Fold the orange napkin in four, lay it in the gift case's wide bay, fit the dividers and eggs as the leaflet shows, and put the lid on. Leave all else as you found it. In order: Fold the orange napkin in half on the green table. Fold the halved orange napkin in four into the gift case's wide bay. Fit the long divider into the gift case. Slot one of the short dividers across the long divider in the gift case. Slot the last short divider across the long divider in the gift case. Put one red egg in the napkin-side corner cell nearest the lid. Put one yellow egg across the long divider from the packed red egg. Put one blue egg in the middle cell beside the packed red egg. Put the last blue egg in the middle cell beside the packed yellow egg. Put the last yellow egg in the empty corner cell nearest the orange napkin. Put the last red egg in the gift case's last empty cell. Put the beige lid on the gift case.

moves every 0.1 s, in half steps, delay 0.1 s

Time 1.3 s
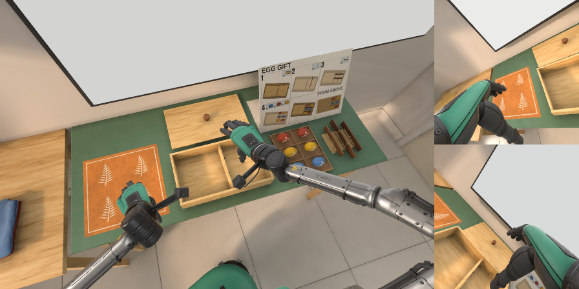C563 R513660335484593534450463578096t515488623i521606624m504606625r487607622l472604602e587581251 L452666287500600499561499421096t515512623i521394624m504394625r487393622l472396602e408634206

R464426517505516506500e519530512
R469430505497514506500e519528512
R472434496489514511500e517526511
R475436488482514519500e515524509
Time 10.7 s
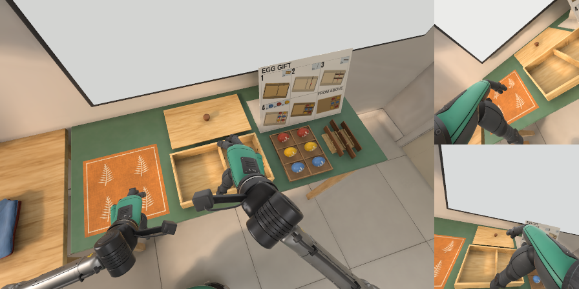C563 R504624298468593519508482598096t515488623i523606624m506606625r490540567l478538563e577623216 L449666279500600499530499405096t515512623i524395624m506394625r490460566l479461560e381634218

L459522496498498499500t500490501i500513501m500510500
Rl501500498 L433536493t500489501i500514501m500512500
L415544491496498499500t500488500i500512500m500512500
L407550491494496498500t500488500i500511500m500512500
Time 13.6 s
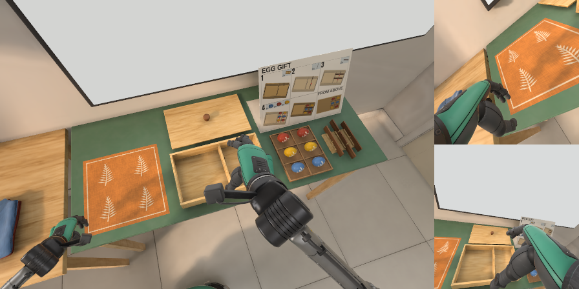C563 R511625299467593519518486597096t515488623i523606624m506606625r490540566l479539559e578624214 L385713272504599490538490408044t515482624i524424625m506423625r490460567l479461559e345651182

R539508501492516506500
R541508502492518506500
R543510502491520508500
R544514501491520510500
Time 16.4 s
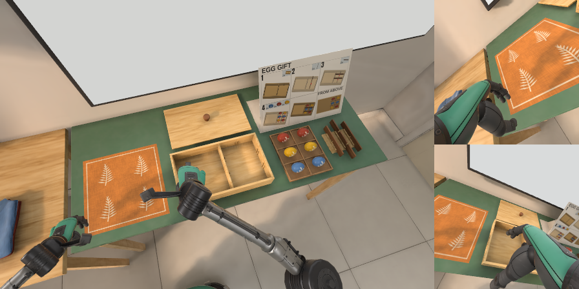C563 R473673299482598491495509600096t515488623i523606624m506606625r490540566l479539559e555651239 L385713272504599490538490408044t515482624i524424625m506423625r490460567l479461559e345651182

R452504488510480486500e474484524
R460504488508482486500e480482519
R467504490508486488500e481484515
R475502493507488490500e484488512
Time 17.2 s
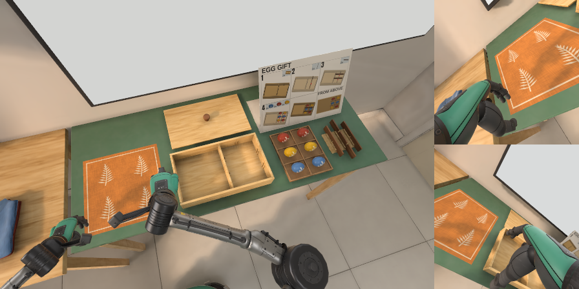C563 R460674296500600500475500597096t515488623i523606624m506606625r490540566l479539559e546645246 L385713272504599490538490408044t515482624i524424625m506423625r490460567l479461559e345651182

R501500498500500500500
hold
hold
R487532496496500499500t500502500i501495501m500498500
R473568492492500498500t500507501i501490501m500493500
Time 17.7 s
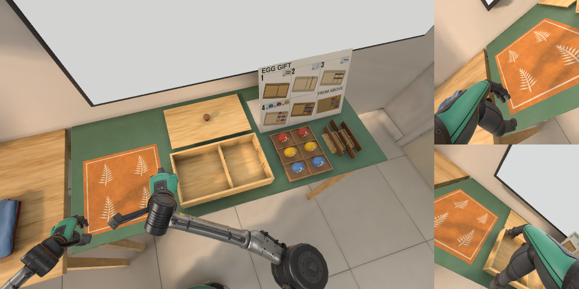C563 R459677296500600499475501597096t515488623i523604625m506606625r490540566l479539559e545646246 L385713272504599490538490408044t515482624i524424625m506423625r490460567l479461559e345651182

R466592490490500497500t500512501i500485501m500488500
R464600489490500499500t500514501i500488500m500488500
R468606488490500499500t500511500i500489500m500488500e471536500
R476604491492500500500t500509500i500489500m500488500e476534497
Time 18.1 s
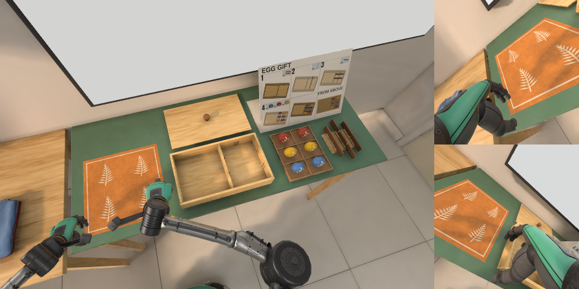C563 R453695293502600492475508597075t515501624i524590625m506594625r490540566l479539559e541652247 L385713272504599490538490408044t515482624i524424625m506423625r490460567l479461559e345651182

R485590493t500510500i500488500m500488500e485530495
R495570496t500512500i500495500m500488500
R498536499t500505500i500496500m500495500
R500510500t500503500i500498500m500495500
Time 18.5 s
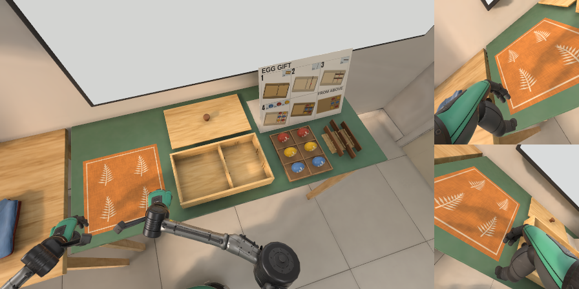C563 R450713292503599489475511596050t515513624i524578626m506579625r490540566l479539559e537658246 L385713272504599490538490408044t515482624i524424625m506423625r490460567l479461559e345651182

Rt500503500
Rt500508499i500496499m500495499r500500499
Rt500501500i500499500m501499500
Rt500501500
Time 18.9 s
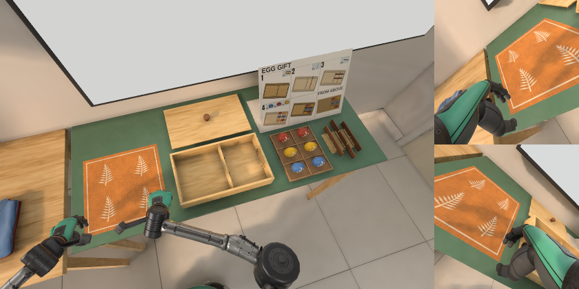C563 R450713292502599490475511596042t515518624i524575625m506575625r490540566l479539559e537659246 L385713272504599490538490408044t515482624i524424625m506423625r490460567l479461559e345651182

R500502500t500498500 L500502500
R497522497501502498500i500501500m500501500 L496518501500502500500
R495542494 L491536503
R495546494 L493540502500502500500
R497536497500502500500 L498532501
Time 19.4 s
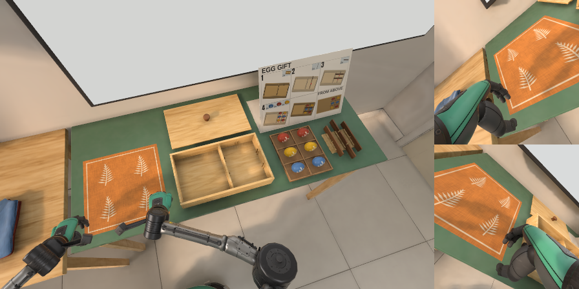C563 R450718292503599490476511597044t515517624i524576625m507576625r490540566l479539559e536661245 L384717272504599490537489408044t515482624i524424625m506423625r490460567l479461559e345652182

R500518500 L500516500
R501506498
hold
R500500500
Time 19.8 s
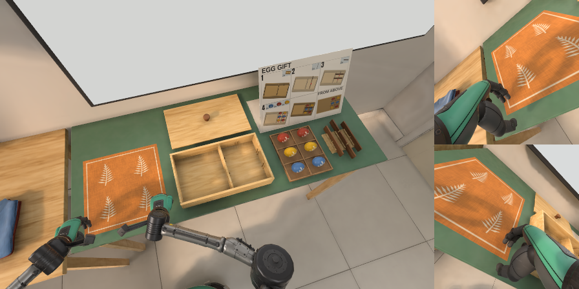C563 R450723291503599490477511597044t515517624i524576625m507576625r490540566l479539559e535663245 L384721272504599490537489408044t515482624i524424625m506423625r490460567l479461559e346654182

L500500500
R500500500 L500502500
R500502500 L500504500
R500504500 L502504501
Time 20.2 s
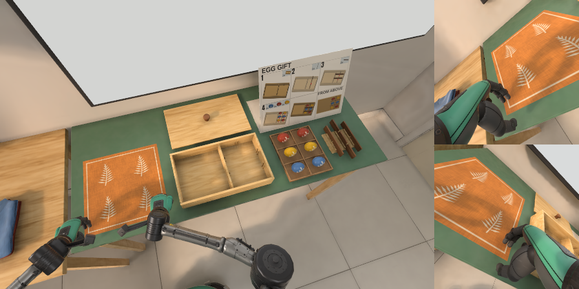C563 R450723291503599490477511597044t515517624i524576625m507576625r490540566l479539559e535663245 L383722272504599490537490408044t515482624i524424625m506423625r490460567l479461559e346654182

R500504500 L502504501
R501504498 L500504500
R501504498
L500502500
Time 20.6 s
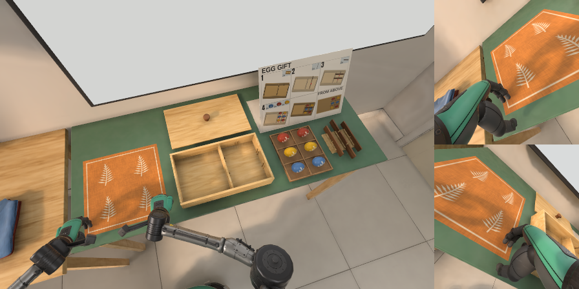C563 R450724291503599490477511597044t515517624i524576625m507576625r490540566l479539559e535663244 L384723272504599490537490408044t515482624i524424625m506423625r490460567l479461559e346655182

hold
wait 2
R500500500
R500502500 L501502498
R500504500
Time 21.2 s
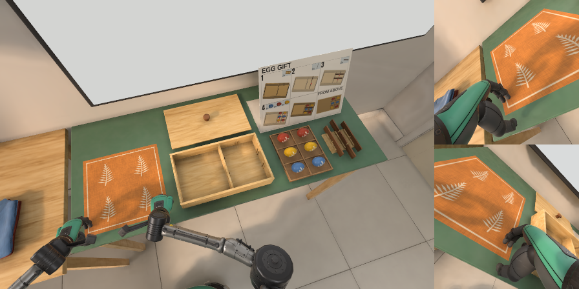C563 R450724291503599490477511597044t515517624i524576625m507576625r490540566l479539559e535663244 L384723272504599490537490408044t515482624i524424625m506423625r490460567l479461559e346655182

R500504500 L500504500
R500506500 L500506500
hold
Lm501500500
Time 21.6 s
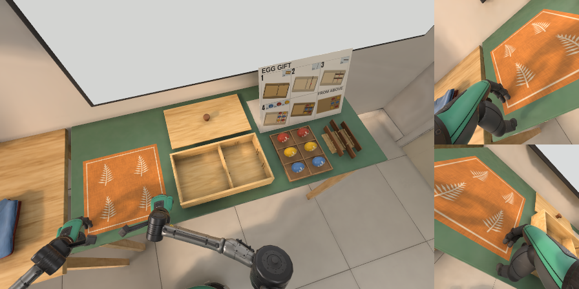C563 R449725291503599490477510597044t515517624i524576625m507576625r490540566l479539559e535664244 L384723272504600491537490408044t515482624i524424625m506424625r490460567l479461559e346655182

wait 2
L501506498
R505504489 L503506489
R509504476 L508506473
R511506464 L510506461
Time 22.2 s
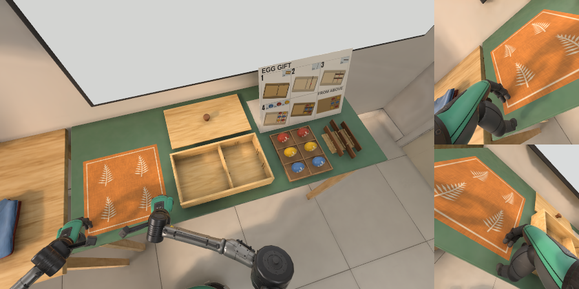C563 R450724290503600490477510597044t515517624i524577625m507576625r490540566l479539559e535664244 L384723271504600491537491408044t515482624i524423625m507424625r490460567l479461559e346655182

R512506460 L510506459
R512506460 L510506459496500499500
R514506460 L510506459
R514506460 L510506459
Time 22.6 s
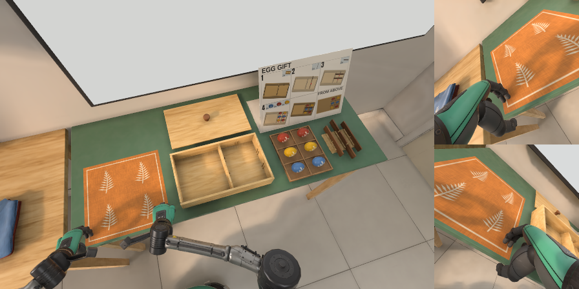C563 R452724282502600491477509597045t515517624i524577625m507576625r490540566l479539559e539664242 L386723263504600491537490408044t515482624i524423625m507424625r490460567l479461559e344655177

R513506462496498499500 L510506459
R509506469 L507506469496502499500
L503506484i500502500
Ri500498500 L502506494
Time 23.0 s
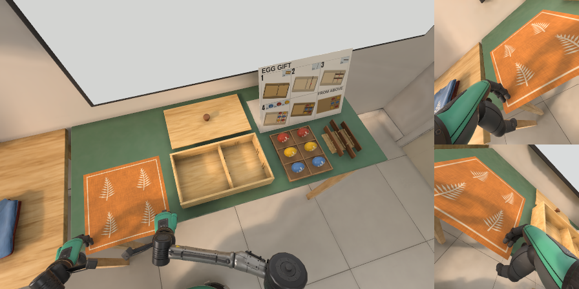C563 R455724276502600490476510597045t515517624i524577625m507576625r490540566l479539559e543665240 L388723257504600491536490407044t515482624i524423625m507424625r490460567l479461559e342655173

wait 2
Ri500498501
hold
R501506496506502502500 L501504496505498504500
R502504492518502503500 L502504492517498507500
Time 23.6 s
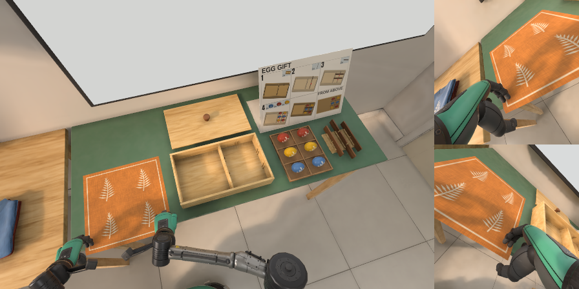C563 R454724276502600490476510597044t515517624i524576626m507576625r490540566l479539559e543665240 L388723257504599491536490407044t515482624i524424625m507424625r490460567l479461559e342655172

R503506490527500506500 L503504490526500510500
R502506492533500508500 L502504492532500512500
R502506492535502508500i500501499 L504506493533500514500
R502510494535502508500e510514482 L504510493535500515500i500499500e503516482
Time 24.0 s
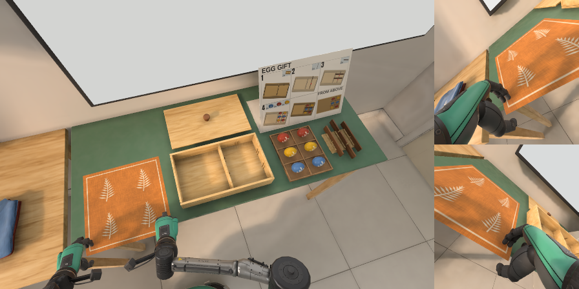C563 R455725276498600509477491597043t515517624i524575626m507576625r490540566l479539559e546667237 L388724256497600508537508408043t515482624i524425625m507424625r490460567l479461559e341657168

R504514495538500507500e507514483 L504512493536500513500
R502512494538500507500 L504514495534500512500
R502514494535500508500 L504514495534500512500
R501514496537500509500 L504514495536500513500
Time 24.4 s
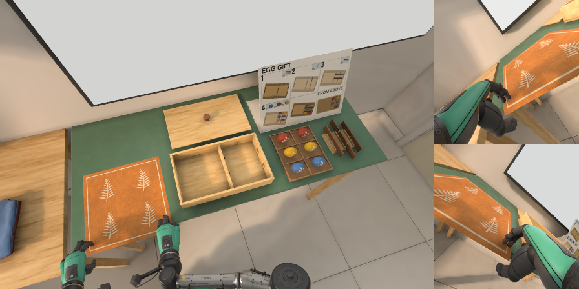C563 R455728275491592538479461590044t515517624i524576625m507576625r490540566l479539559e548672232 L389727256485592535535538414044t515482624i524424625m507424625r490460567l479461559e343663164

R503514497537500509500 L504514495536500513500
R501512498537500509500 L503514497536500513500
R499512504537500509500 L499512504536500513500
R497514511535500508500 L498514512533502514500e523528513
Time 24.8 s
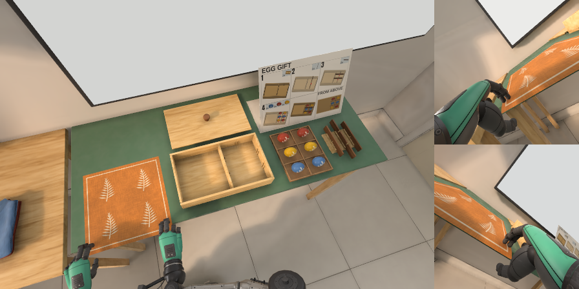C563 R455729276486580558481440578044t515517624i524576625m507576625r490540566l479539559e547676229 L389728256478580555530560426044t515482624i524424625m507424625r490460567l479461559e346668163

R495510515531500507500 L497510518530502513500e521522519
R494506519524500505500t500501500i500499500m500499500 L496504520522500509500t500499500i500502500m500502500
R497500516514500502500t500505500i500495500m500495500 L495500515513500504500t500495500i500505500m500505500
R497494510 L497494511
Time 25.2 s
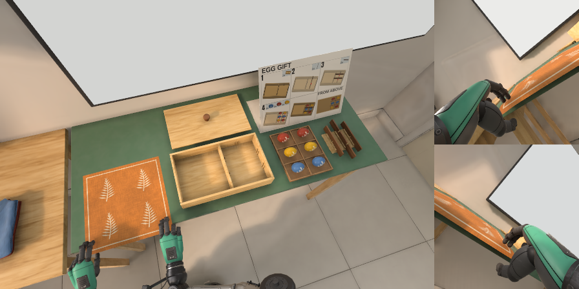C563 R454731279482564574485423563044t515517624i524576625m507576625r490540566l479539559e543680227 L388730260471564571524577440044t515482624i524424625m507424625r490460567l479461559e350673165

R498488506i500495500m500495500 L498488506i500505500m500505500
R499484502t500503500i500496500m500495500 L500486500t500496500i500505500m500505500
R502484499t500503500i500496500m500495500e504492507 L501484498i500505500m500505500
R501484496i500496500m500495500 L501484496t500496500i500505500m500505500
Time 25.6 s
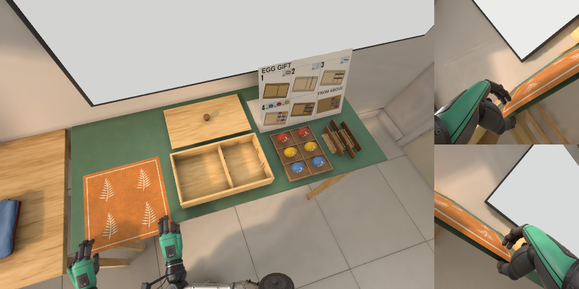C563 R453729281482563576485422561033t515522624i524570625m506570625r490540566l479539559e543680227 L387728261471562573523578442032t515477624i524430625m507430625r490460567l479461559e350673166

R501486496t500503500i500496500m500495500 L501486496t500496500i500505500m500505500
R501488496t500503500i500496500m500495500 L501488496t500496500i500505500m500505500
R501490496t500503500i500496500m500495500 L501490496t500496500i500505500m500505500
R501492496t500504500i500495500m500495500 L501492496t500496500i500505500m500505500
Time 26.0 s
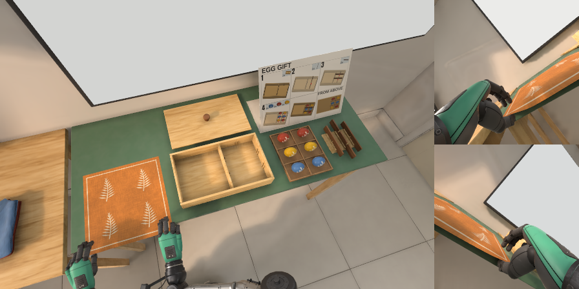C563 R454726280482563576485422561024t515525624i524565625m506564625r490540566l479539559e544679228 L388725260471563573523578442022t515473624i524437625m507437625r490460567l479461559e349672165

R501496496t500504500i500495500m500495500 L503494497t500496500i500505500m500505500
R501498496t500504500i500495500m500495500 Lt500496500i500505500m500505500
Rt500504500i500495500m500495500 L501500498t500496500i500505500m500505500
R501500498t500504500i500495500m500495500 L501500498t499495500i500505500m500505500
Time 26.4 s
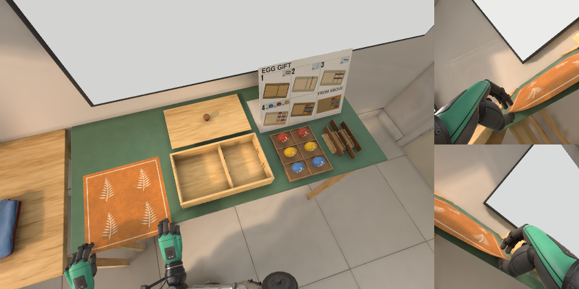C563 R454725279482563576485422561014t515530624i524559625m506558625r490540566l479539559e544678228 L388724260471563573523578442011t516468624i524442626m507443625r490460567l479461559e348671164

R501502498t500504500i500495500m500495500 L501502498t499495500i500506500m500505500
R501502498t500504500i500495500m500495500 L501502498t500495500i500506500m500505500
R501502498t499504500i500495500m500495500 L501502498t500495500i500506499m500506500
R501502498t499504501i500495500m500495500 L501502498t500494500
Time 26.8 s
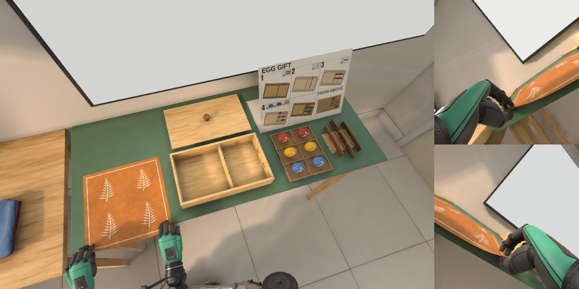C563 R454725279482563576485422561003t516534624i524554626m507552625r490540566l479539559e544678228 L388724259471563573523578442000t515463625i524448626m507448626r490460567l479461559e348672164

Rt500504500i500494499 L501502498t500494499i499504499
Rt500506500 Lt501491497i498505498m499505497r500500499
Rt500509499 Lt501486496i497507498m498508496r500500497l500500498
Rt500507498i499497499m499496498 L500498500t501483495i497509497m498510495l501500497
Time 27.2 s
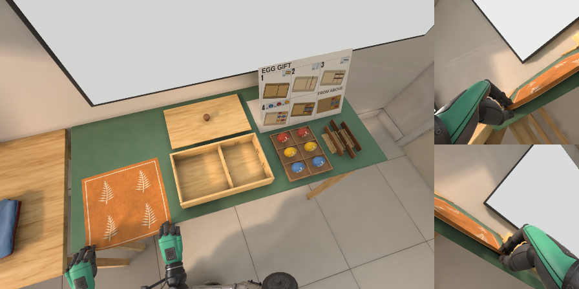C563 R454725279482563576485422561000t515535625i525549625m507549627r490540566l479539559e544679228 L388724259471563573523578442000t515464626i525450626m507449627r490460566l479461559e348672164

R499482502496500499500t501512496i498495498m499493497r500501499l500500499 L499482504496498499500r500500497
R498462508492500500500t501516494i497493497m499491495r500500497l500500497 L498460508492498498500r500500497l501499497
R497448511490500499500t501517494i497493497l501500497 L497448510491500495500t502483494r500500497
R497444511490500497500r500500497 L497446511489500495500r500500497l500500498e479466500
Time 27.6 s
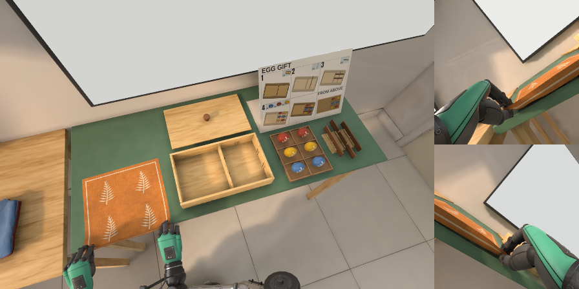C563 R454722279482565574485424563000t515536625i525548625m507549627r490540565l479539558e546677228 L388721260471565571524576440000t514463626i525451625m507450627r490460563l479461556e347670164

R497448510490500497500t501517495r500500497l501501498 L497448511490500497500r500500497l500500498
R498454508490500497500l500500498e511476514 L497454510490500497500l500500498
R499470504r500500497l500500498e505482512 L498472506r500499497l500499498
R499488502498500499500r500500497l500500498 L499488502l500499498
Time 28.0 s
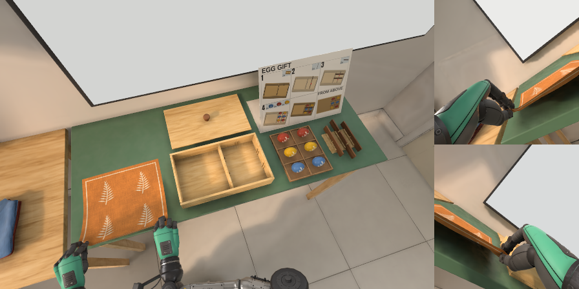C563 R453711281483571569484429569000t515536625i525548625m508549627r490540561l479540555e548672231 L387710262474571565527571434000t513463625i525452625m507450627r490460559l479460553e344664164

Rl500501498
Rr500501498l500501498 Lr500499499l500499499
hold
Rr500501499l500501499 Lr499499499
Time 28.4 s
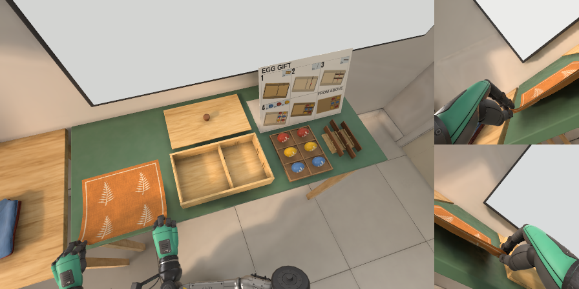C563 R453710281483571568483430569000t515536625i525548625m508550627r490540558l479540553e548671232 L387709262474571565527570434000t513463625i525452625m507450627r490459557l478459551e343663163

Rr500501499l500501499 Lr499499499
hold
Rr499501499l500501499 Lr500498499
Rr499501499
